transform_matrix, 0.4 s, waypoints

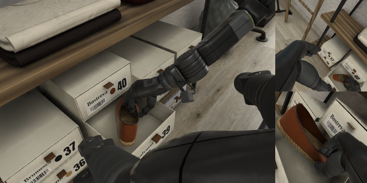R 621 -173 183, 28 2 -96, 96 -8 28, 6, tips 15 33 124, 20 53 125, 4 55 125, -12 60 121, -28 52 109. L 590 162 548, 9 -81 -58, -94 -27 23, 96, tips 15 12 123, 21 -106 124, 4 -106 125, -13 -107 122, -28 -104 102. Camera 613 249 654, 0 -74 -67, -100 5 -6
right matrix: 0.067 0.957 0.281 0.621 0.997 -0.077 0.022 -0.173 0.043 0.279 -0.959 0.183; gripper: 0.006; thumb: 0.015 0.033 0.124; index: 0.020 0.053 0.125; middle: 0.004 0.055 0.125; ring: -0.012 0.060 0.121; little: -0.028 0.052 0.109
left matrix: 0.341 -0.936 0.091 0.590 -0.522 -0.269 -0.809 0.162 0.782 0.228 -0.580 0.548; gripper: 0.096; thumb: 0.015 0.012 0.123; index: 0.021 -0.106 0.124; middle: 0.004 -0.106 0.125; ring: -0.013 -0.107 0.122; little: -0.028 -0.104 0.102

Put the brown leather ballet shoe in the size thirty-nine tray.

right matrix: 0.030 0.986 0.167 0.626 0.980 0.004 -0.198 -0.179 -0.196 0.170 -0.966 0.157; gripper: 0.000; thumb: 0.016 0.050 0.118; index: 0.020 0.044 0.122; middle: 0.005 0.050 0.122; little: -0.027 0.052 0.109
left matrix: 0.340 -0.936 0.091 0.590 -0.522 -0.268 -0.810 0.163 0.782 0.228 -0.580 0.548
